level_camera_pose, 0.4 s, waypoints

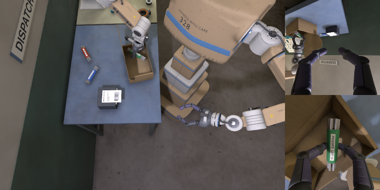R -67 1022 627, -15 98 9, 53 0 85, 21, tips 0 -19 145, 0 18 146. L 164 870 206, -84 46 30, -34 0 -94, 28, tips 0 23 146, 0 -22 146. Base. Camera 1101, -2 95 32, 100 3 0
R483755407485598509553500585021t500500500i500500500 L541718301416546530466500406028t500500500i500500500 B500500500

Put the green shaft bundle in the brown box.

R483770407485598509553501585006t500524489i500466482 L541718301416546530466499406028
